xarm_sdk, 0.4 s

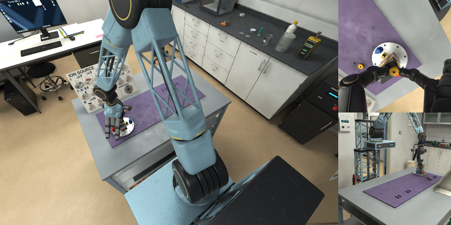R 610 91 125, 0 0 -100, -71 70 0, 21, tips 0 -25 158, 30 124 158, 0 20 160, -30 120 161. Base. Camera 0 159 913, 49 -36 -80, -59 -81 0
arm.set_servo_cartesian([610.3, 90.9, 125.0, 180.0, -0.1, -134.7])
arm.set_gripper_position(119)
arm.move_thumb(0.0, -24.7, 157.6)
arm.move_index(30.3, 123.5, 158.0)
arm.move_middle(0.0, 20.0, 160.1)
arm.move_ring(-30.3, 119.9, 161.2)
base.move(0.0, 0.0, 0.0)

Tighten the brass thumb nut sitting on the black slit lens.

arm.set_servo_cartesian([612.3, 91.0, 125.1, 179.8, -0.1, -187.8])
arm.set_gripper_position(25)
arm.move_thumb(0.0, -18.2, 155.4)
arm.move_index(30.3, 111.8, 167.3)
arm.move_middle(0.0, 9.7, 155.4)
arm.move_ring(-30.3, 110.5, 168.6)
